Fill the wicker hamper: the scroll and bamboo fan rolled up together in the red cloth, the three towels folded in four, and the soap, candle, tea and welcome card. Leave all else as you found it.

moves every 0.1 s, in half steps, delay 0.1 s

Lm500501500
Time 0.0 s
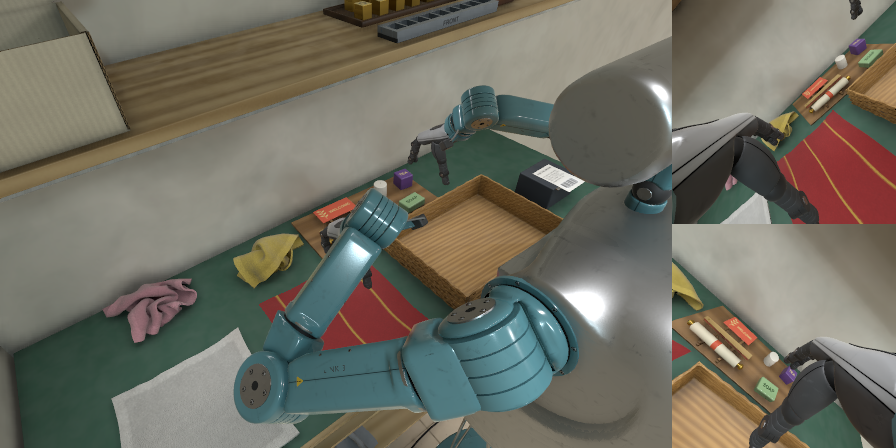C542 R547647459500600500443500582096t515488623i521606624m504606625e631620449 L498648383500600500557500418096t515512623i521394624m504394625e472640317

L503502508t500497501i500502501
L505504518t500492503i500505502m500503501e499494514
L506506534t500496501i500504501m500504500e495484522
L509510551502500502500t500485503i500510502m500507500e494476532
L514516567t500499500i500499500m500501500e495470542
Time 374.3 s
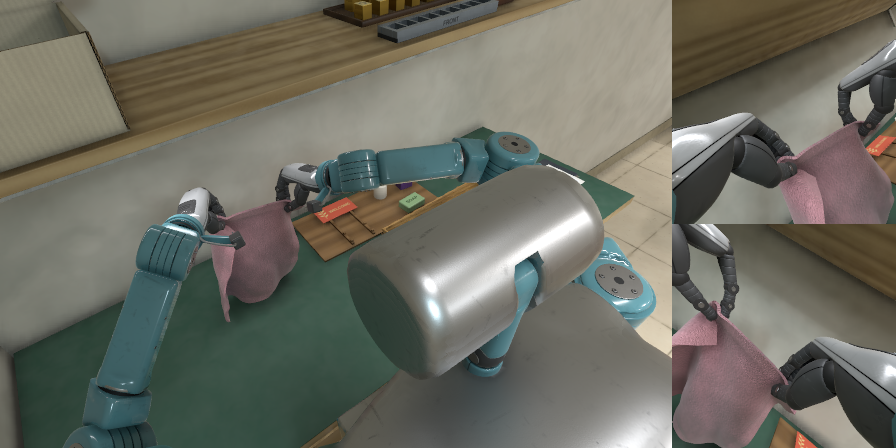C542 R467634416463592517438463569000t517543623i522557626m505554624e571608408 L437628396512584553531548418001t516460623i521444625m504444625e418644296

R506450506518502493500 L502484504502506494500
R504462504514502493500 L502488504500504496500
R504474502510502495500 L500492504500502496500
R502488502506500498500
hold
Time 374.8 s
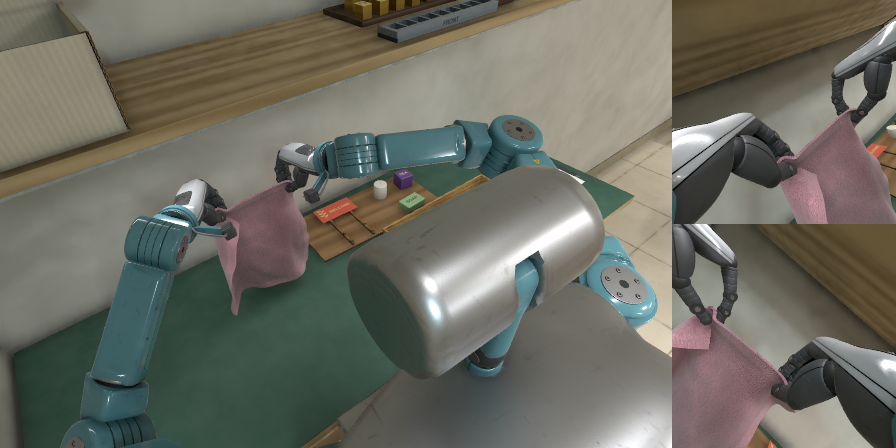C542 R468625418468591527436458565000t517543623i522557626m505554624e570602407 L437625397517583553530547417001t516460623i521444625m504444625e419643297

hold
hold
hold
hold
hold
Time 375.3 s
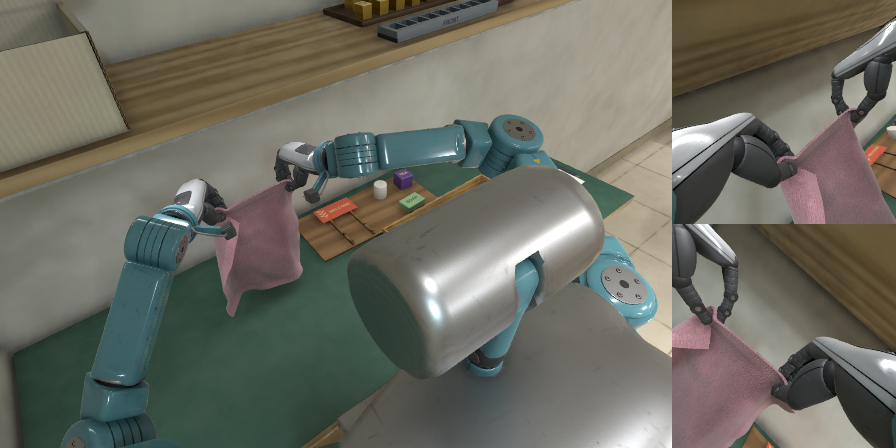C542 R468625418468591528436458564000t517543623i522557626m505554624e570602407 L437625397517583553530547417001t516460623i521444625m504444625e419643297

hold
hold
L496500496t501488495i499510496m500504498
L494500494t501491497i499508497m500503499
L492500495t500493498i500507498
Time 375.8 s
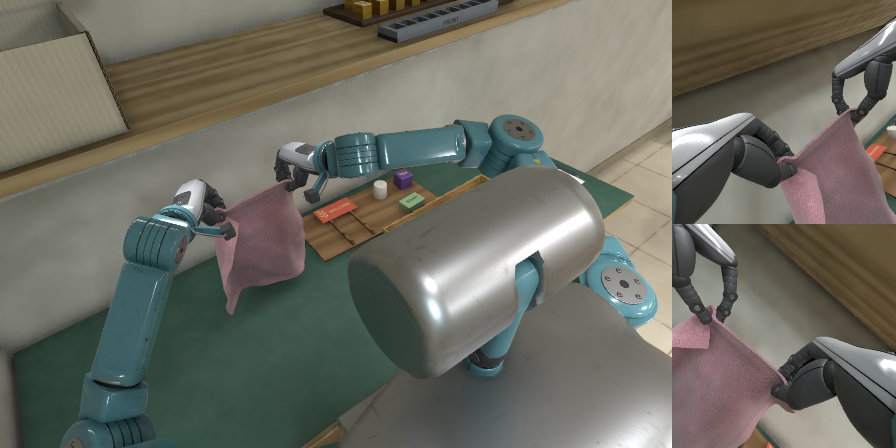C542 R468625418468591528436458564000t517543623i522557626m505554624e570602407 L437625396517583553530547417001t515460623i521444625m504444625e418643296

L490500495t500495498i500506498m500502499
L488500493t500496499i500505498
L488500493m500502499
L488502493t500497499
L488502493i499504499
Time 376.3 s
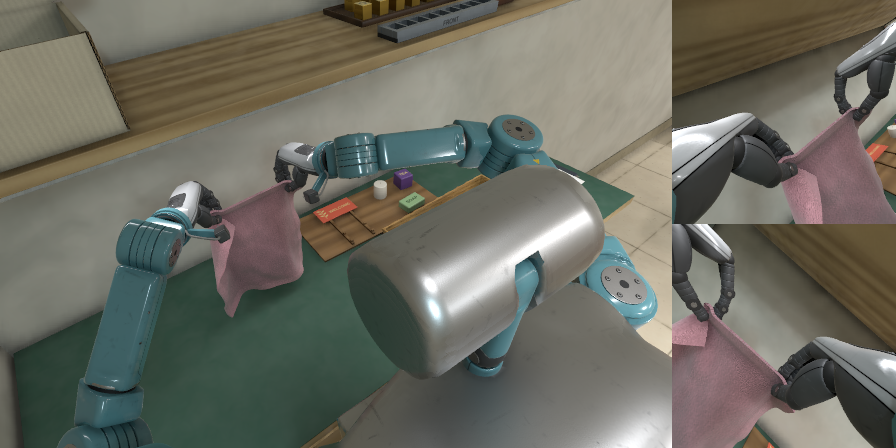C542 R468625417468591528436458564000t517543623i522557626m505554624e570602407 L435625395518583553530547417001t516460624i522444625m504444625e418643295

L488500493
L488500493t499497499m500501500
L488500493
L489500493
L494500494
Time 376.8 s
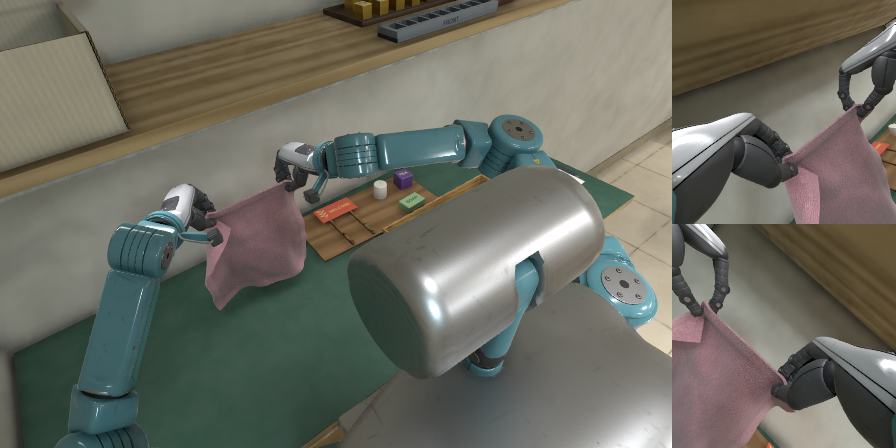C542 R468625418468591528436458564000t517543623i522557626m505554624e570602407 L432625393517583553530547417002t516461624i521443626m504444625e417643293

hold
hold
hold
Li500504499
hold
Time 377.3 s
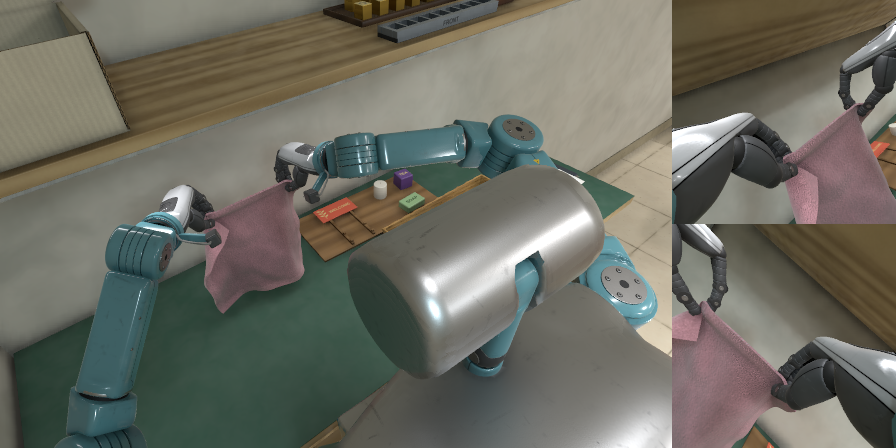C542 R468625418468591528436458564000t517543623i522557626m505554624e570602407 L432625393517583553530547417002t516461624i521443626m504444625e417643292

hold
hold
hold
hold
R499500508 L497502508t500496499i499505498m500501499
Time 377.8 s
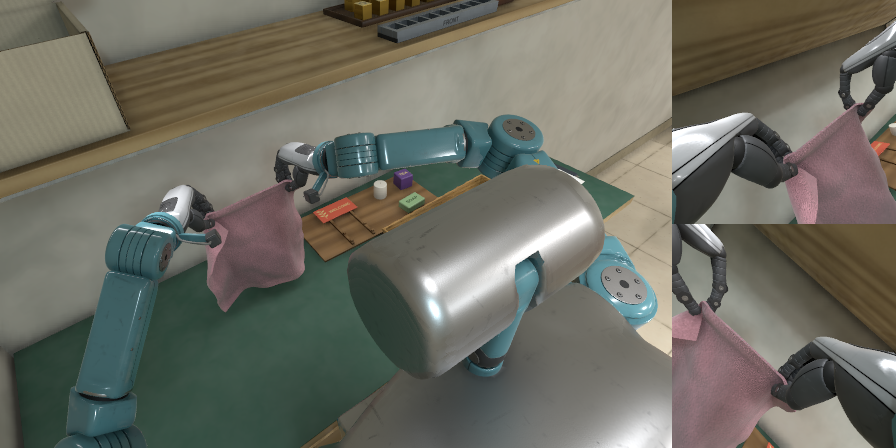C542 R468625418468591528436458564000t517543623i522557626m505554624e570602407 L432625393517583553530547417002t516461624i521443626m504444625e417643292

R497500518 L497504518t500490497i499509497m500503499
R492504531502500502500 L496508530t501483494i499513495m500505498
R489504539504500502500 L494514538500502498500t501482493i499514494
R485508543506498502500 L491524541m501505497
R479510545508498501500 L489532541502502496500t501483493
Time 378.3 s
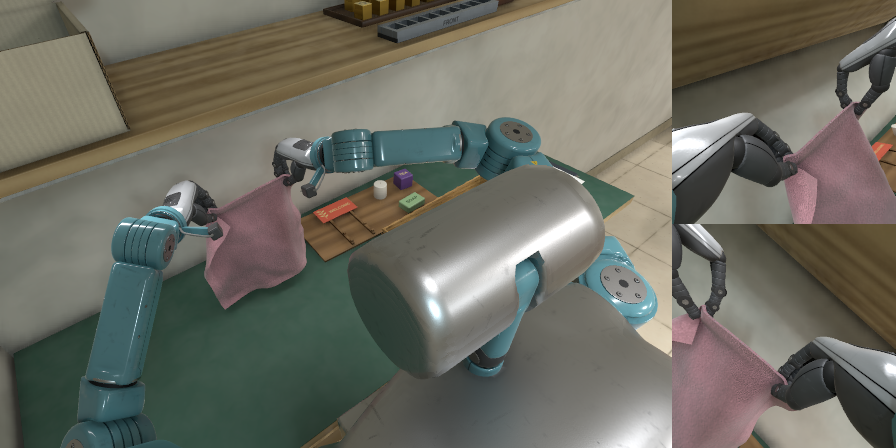C542 R466625424467590529436456563000t517543623i522557626m505554624e569603407 L431627400519583553529547417000t516459624i521444626m504446625e418643296

R477510542508498501500e486508499 L486540533499502492500t501489496i499509497m500501499
R474510536510498501500e484504497 L483544523495500486500t500498499i500503499m500499500
R475510524510498501500 L481548511491498481500t499510501i500493500m500491501
R481512511510498499500 L480550501490498477500t499506501i500498500m500496501
R486512495510498499500 L483548487493498478500t499511500i500493499m500492500
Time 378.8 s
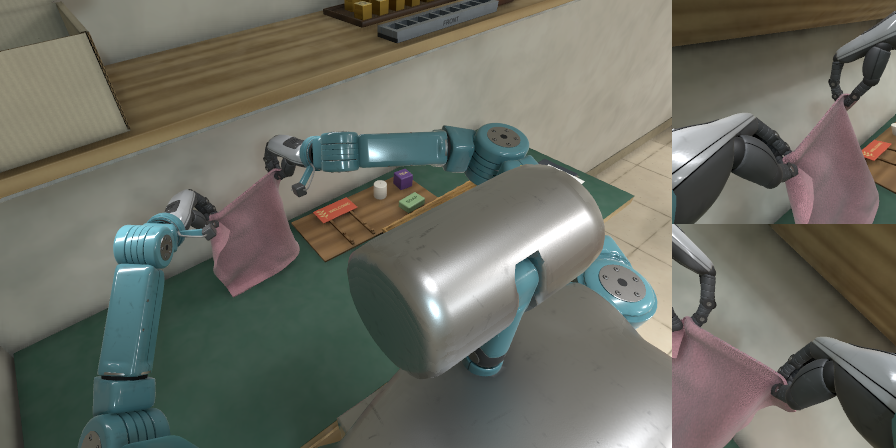C542 R459629434466587536435451558000t517543623i522557626m505554624e565606406 L427640406531582549535538414010t515465624i521440626m504440625e422647299

R489508481508498501500 L484542475495500482500t499504500i500498499m500498500e492518468
R492506470506498502500 L486540463497500486500t500507500i500493500m500493500
R494508466504500500500 L485538457497500486500t500502500i500498500m500498500
R494508462504500500500 L487536451499500486500t500507500i500493500m500493500
R495508458504500500500 L491536449499500486500t500502500i500498500m500498500
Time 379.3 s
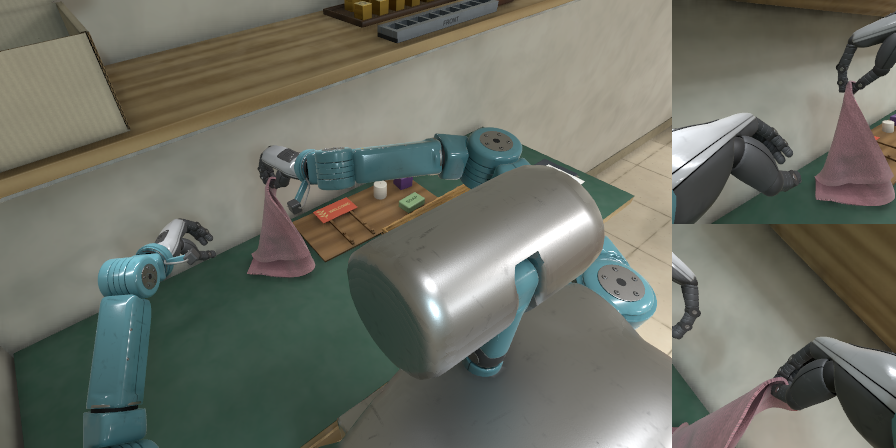C542 R457631426466584541435447554000t517543623i522557626m505554624e562607406 L424650396542578547541530414023t515472624i521434625m504434625e420653288

R495506456504498500500 L495536450499500486500t500507500i500493500m500493500
R493506456504498500500 L499536454499500486500t500502500i500498500m500498500
R493504454504498500500e486496495 L503538460499500486500t500507500i500493500m500493500
R495504450504498500500e484490493 L508538461499500484500t500502500i500498500m500498500
R495504448506498500500 L509536461499500482500t500507500i500493500m500493500
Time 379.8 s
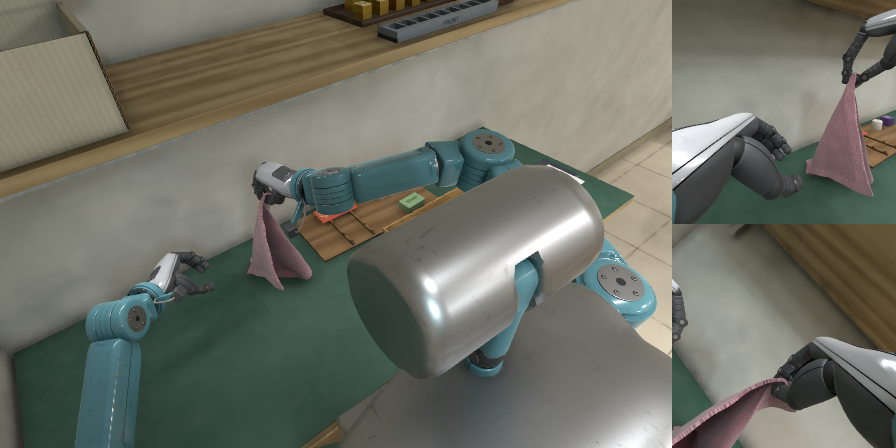C542 R456632416465583543434445552000t517543623i522557626m505554624e559608405 L424659385550573547544525414036t515479624i521427625m504427625e420658277

R494504446506498500500 L512536463499500482500t500502500i500498500m500498500
R495504448 L514534467499498484500t500507500i500493500m500493500
R497502454504500500500 L512530473501498488500t501509500i500492500m500492500
R498500464 L511520481501500490500
R498500476502498500500 L507514488499500492500
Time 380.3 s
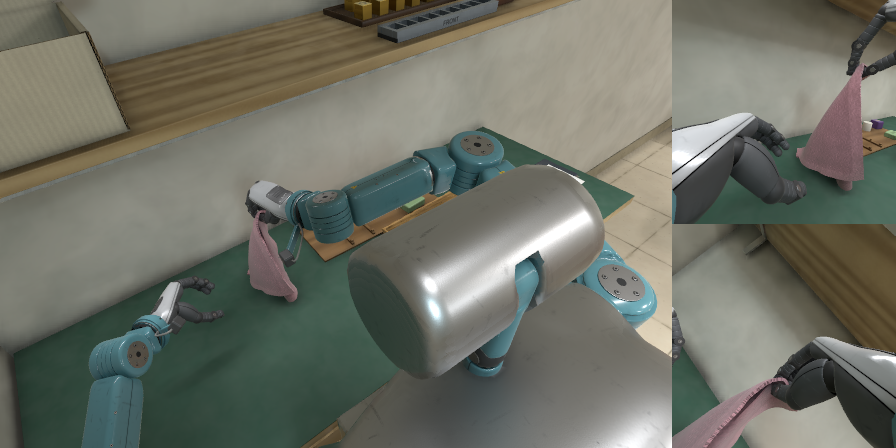C542 R455633402464581547434443548000t517543623i522557626m505554624e553607403 L428668376560564548548518414057t515489624i521417625m504417625e423663264

L504506494
hold
R500500500
hold
hold
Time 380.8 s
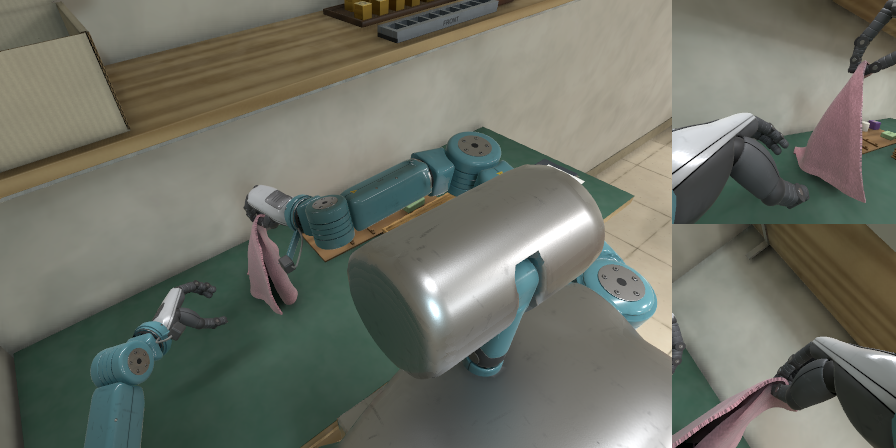C542 R454633401464581547433443547000t517543623i522557626m505554624e553607402 L428669375561563547549517414060t515491624i521416625m504416625e423663263

hold
hold
hold
hold
hold
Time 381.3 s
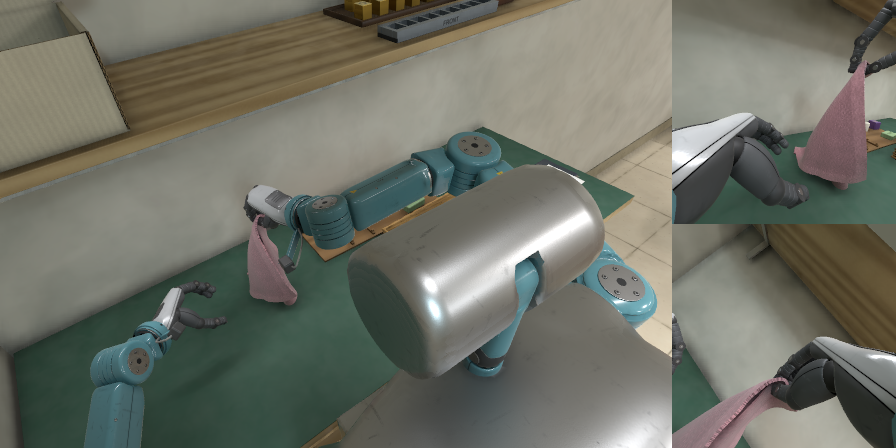C542 R454633401464581547433443547000t517543623i522557626m505554624e553607402 L428669375561563547549517414060t515491624i521416625m504416625e423663263

hold
hold
hold
hold
hold
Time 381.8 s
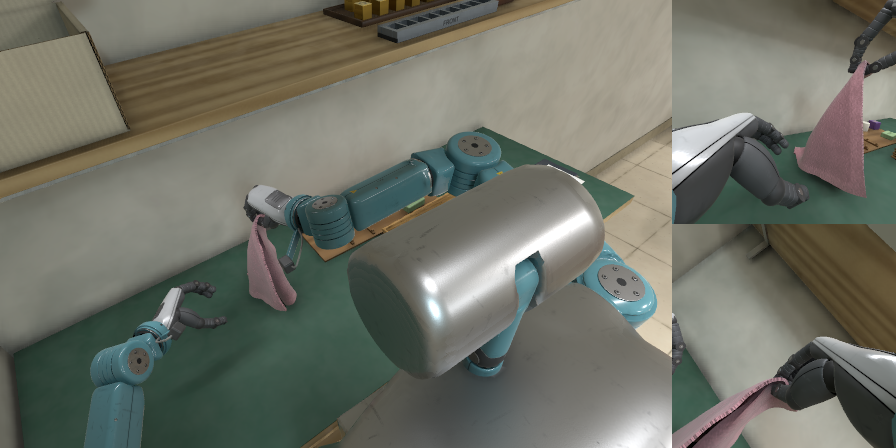C542 R454633401464581547433443547000t517543623i522557626m505554624e553607402 L428669376561563547549517414060t515491624i521416625m504416625e423663263

hold
hold
hold
hold
hold
